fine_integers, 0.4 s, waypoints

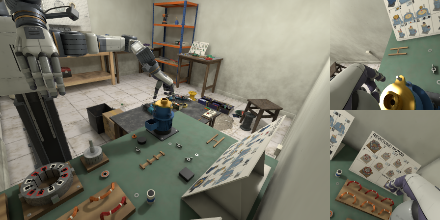R 440 115 387, 0 0 -100, 100 0 0, 96, tips 15 -12 123, 21 106 124, 4 106 125, -13 107 122, -28 104 102. L 340 557 216, -3 1 -100, -63 -78 1, 62, tips 15 3 125, 19 -99 126, 5 -49 99, -10 -40 66, -21 -39 60. Base. Camera 920 115 537, -69 54 -48, 59 81 6
43995,11537,38703,-22190,-22231,-90,9600,1497,-1205,12306,2111,10566,12423,395,10635,12532,-1254,10671,12162,-2814,10438,10221,33989,55718,21641,-29628,10432,434,6213,1488,330,12538,1919,-9853,12624,500,-4912,9866,-975,-4026,6601,-2115,-3897,5965,0,0,0

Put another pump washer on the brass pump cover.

43991,11530,38752,-22039,-22413,-38,9600,1492,-1200,12307,2112,10562,12425,393,10631,12533,-1256,10666,12164,-2815,10434,10224,33990,55715,21646,-29643,10332,422,7143,1490,1232,12359,1523,-10598,12398,592,-4345,7395,-981,-4024,6537,-2090,-3890,5970,-22,-3,2
